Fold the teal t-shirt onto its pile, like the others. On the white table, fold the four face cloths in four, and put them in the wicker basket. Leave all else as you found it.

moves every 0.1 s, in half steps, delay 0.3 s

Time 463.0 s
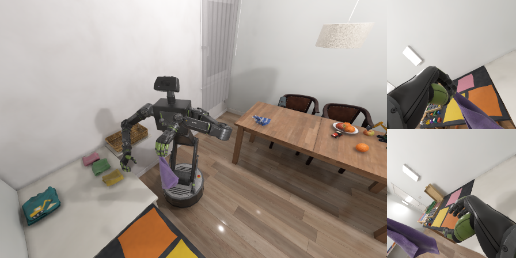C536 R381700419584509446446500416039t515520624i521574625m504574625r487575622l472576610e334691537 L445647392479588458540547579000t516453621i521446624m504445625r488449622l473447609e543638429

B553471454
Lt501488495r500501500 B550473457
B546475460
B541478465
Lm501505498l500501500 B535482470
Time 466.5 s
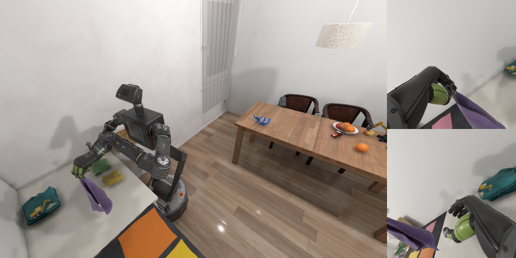C536 R307700407562509422422500438039t515520624i521574625m504574625r487575622l472576610e297691535 L358647361467588467563547562000t515453621i521446625m504445625r488450622l473448609e458638363

hold
hold
hold
hold
hold
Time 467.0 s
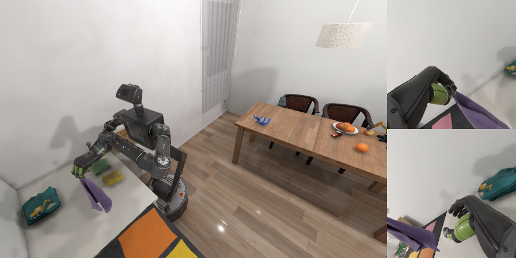C536 R307700407562508422422500438039t515520624i521574625m504574625r487575622l472576610e297691535 L358647361467588467563547562000t515453621i521446625m504445625r488450622l473448609e458638363

hold
hold
hold
hold
hold
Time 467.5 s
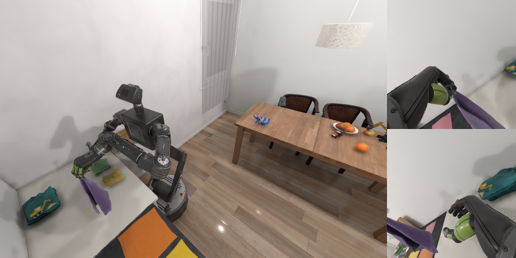C536 R307700407562508422422500438039t515520624i521574625m504574625r487575622l472576610e297691535 L358647361467588467563547562000t515453621i521446625m504445625r488450622l473448609e458638363

hold
hold
hold
hold
hold
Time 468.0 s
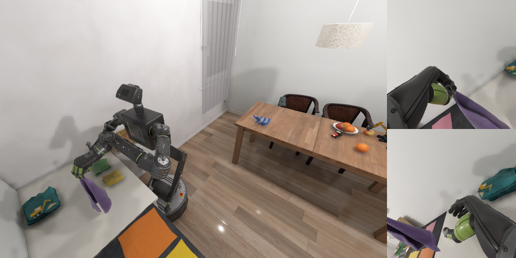C536 R307700407562508422422500438039t515520624i521574625m504574625r487575622l472576610e297691535 L358647361467588467563547562000t515453621i521446625m504445625r488450622l473448609e458638363

hold
hold
hold
hold
hold
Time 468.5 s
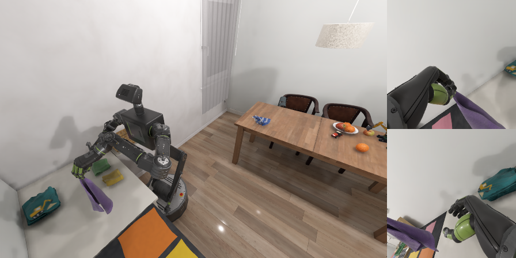C536 R307700407562508422422500438039t515520624i521574625m504574625r487575622l472576610e297691535 L358647361467588467563547562000t515453621i521446625m504445625r488450622l473448609e458638363

hold
hold
hold
hold
hold
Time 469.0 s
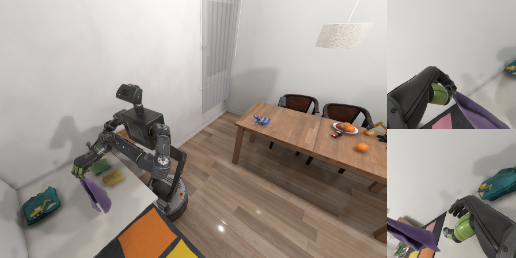C536 R307700407562508422422500438039t515520624i521574625m504574625r487575622l472576610e297691535 L358647361467588467563547562000t515453621i521446625m504445625r488450622l473448609e458638363

hold
hold
hold
hold
hold
